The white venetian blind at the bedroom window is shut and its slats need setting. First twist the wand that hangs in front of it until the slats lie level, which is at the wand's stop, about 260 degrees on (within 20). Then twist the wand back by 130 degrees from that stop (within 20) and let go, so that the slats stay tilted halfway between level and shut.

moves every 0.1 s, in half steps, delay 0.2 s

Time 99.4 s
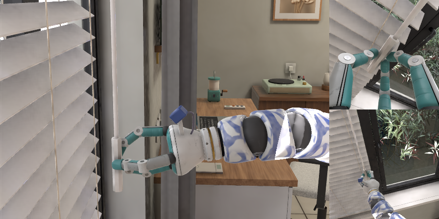C514 R481573442402517496496500600013t500480646i508508644m492507643e596581490

R495500506500472500500t500495500i505502500m495502500
R495500506500464500500t500493500i513505502m487505503
R496504507500458500500t500496500i512504502m485506503
R496498507498456501500t500499500m489504503
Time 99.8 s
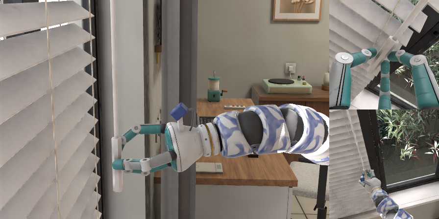C514 R481573442403517484483500599021t500475647i512510644m489509643e593585496

R496498507499454502500t500502500i504501501m496502501e453524598
R497500505499454502500
R497498505499454502500
R495496506498454501500
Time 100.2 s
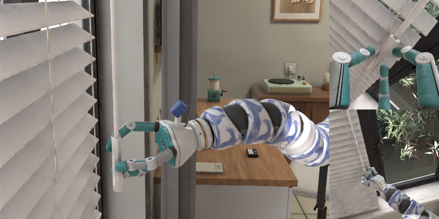C514 R480574442410518460459500591037t500473647i522513646m477514646e587590511

R495498506500454500500
R497498505500454500500
R497496505498454501500
R495494504498454501500
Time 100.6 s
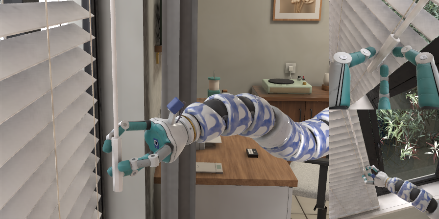C514 R479574442424518438437500577037t500474647i523513646m477514646e578592525

R495494504498454501500
R495494504498454501500
R497494503498452501500
R499494502500454500500
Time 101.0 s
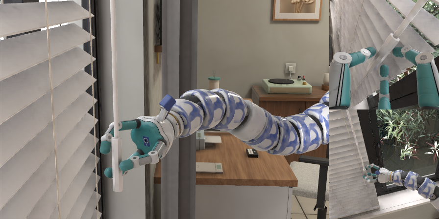C514 R479574442443518420419500558037t500474647i523513646m477514646e569590534

R499492502500462500500
R502490501501472502500
R504496501500484500500
hold
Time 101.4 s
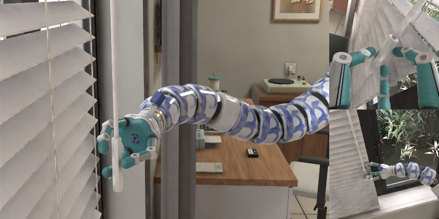C514 R478574442464517408407500536037t500474647i523513646m477514646e558585539

hold
hold
hold
hold
